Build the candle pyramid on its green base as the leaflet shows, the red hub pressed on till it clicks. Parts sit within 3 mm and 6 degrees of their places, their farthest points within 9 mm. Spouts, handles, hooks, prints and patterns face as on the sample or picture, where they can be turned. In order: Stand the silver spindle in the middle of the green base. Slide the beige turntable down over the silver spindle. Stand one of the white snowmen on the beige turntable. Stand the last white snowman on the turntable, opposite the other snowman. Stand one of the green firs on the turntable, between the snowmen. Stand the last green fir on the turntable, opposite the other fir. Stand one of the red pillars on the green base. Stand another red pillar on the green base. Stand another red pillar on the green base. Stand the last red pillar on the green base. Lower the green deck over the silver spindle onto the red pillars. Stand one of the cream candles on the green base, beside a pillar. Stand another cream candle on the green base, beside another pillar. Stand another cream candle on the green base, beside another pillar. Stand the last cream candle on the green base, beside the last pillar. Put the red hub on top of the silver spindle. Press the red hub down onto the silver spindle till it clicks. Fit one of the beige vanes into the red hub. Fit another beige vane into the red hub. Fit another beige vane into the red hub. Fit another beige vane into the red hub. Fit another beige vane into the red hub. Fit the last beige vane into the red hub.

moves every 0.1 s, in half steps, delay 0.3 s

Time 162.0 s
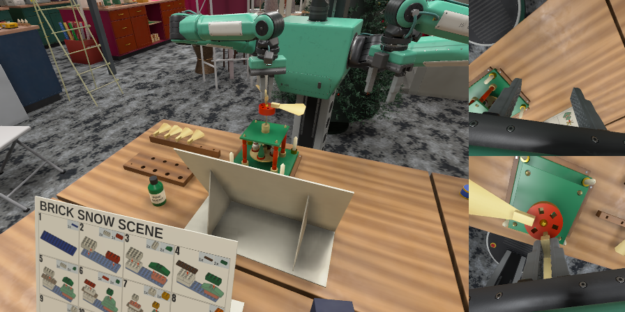C535 R526583456501600499400500491011e455538516 L605573429499600499535500406070e695541431

R498508504
R497516502
R497524502
R497530502
R497534502
hold
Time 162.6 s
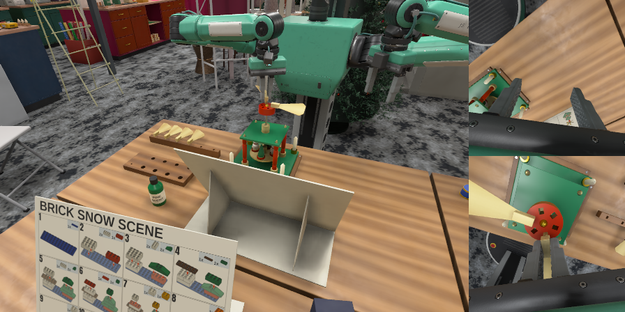C535 R526584457501600499400500491011e454539516 L605573429499600499535500406070e695541431

R498522501
R498522501
hold
R497520502
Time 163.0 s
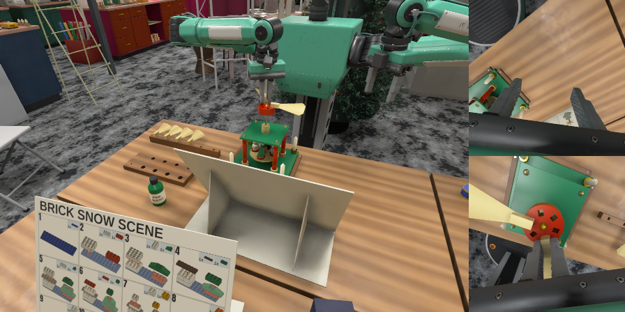C535 R526587457501600499400500491011e454540516 L605573429499600499535500406070e695541431

R497512502503498501500
R497502502503496501500
R498500504
R498500504500500500510
